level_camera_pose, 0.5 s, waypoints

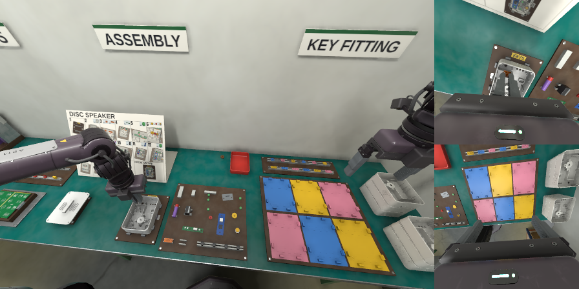R 393 339 237, 0 100 0, 99 0 -11, 110. L -297 579 285, 1 100 0, 99 -1 13, 7. Base. Camera 645, 0 71 70, 100 0 0
R598585309500600500599500489110 L426645321501600500599499513007 B500500500

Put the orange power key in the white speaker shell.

L425645322500600500599500513004
